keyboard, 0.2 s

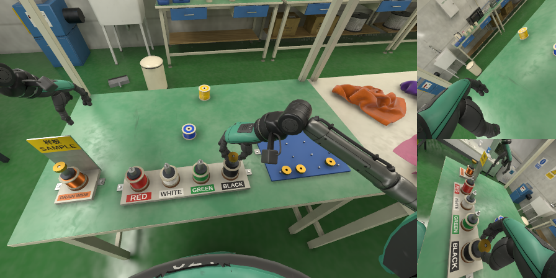R 77 452 300, -1 100 -1, -89 0 46, 21, tips 8 29 124, 25 63 125, 6 66 125, -10 43 56, -22 41 51. L -416 400 438, 0 100 1, -16 1 -99, 74, tips 15 -2 125, 23 -91 125, 7 -91 125, -10 -40 66, -22 -39 59. Base. Head -8 49. Camera 569, 0 78 63, 100 -1 0

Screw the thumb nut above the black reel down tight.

R> x15 thumb 2 0 0 L> x1
